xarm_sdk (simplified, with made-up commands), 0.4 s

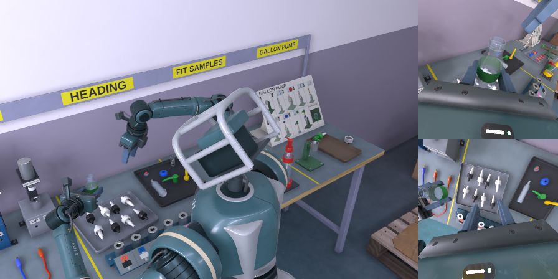R 523 -100 292, 33 7 -94, 18 -98 -1, 40. L 563 46 220, 33 -91 -24, -94 -34 0, 42. Base. Camera -337 715 1052, 46 -73 -51, -85 -53 0
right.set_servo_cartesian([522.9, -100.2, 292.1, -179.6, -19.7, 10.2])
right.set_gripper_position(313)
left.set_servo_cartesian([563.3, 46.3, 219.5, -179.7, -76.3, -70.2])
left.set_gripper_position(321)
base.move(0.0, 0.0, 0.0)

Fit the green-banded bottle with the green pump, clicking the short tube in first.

right.set_servo_cartesian([522.7, -101.2, 292.0, -179.6, -19.7, 10.2])
left.set_servo_cartesian([562.9, 45.8, 220.0, -179.6, -76.2, -70.3])
left.set_gripper_position(254)
base.move(-21.8, -62.2, -3.4)
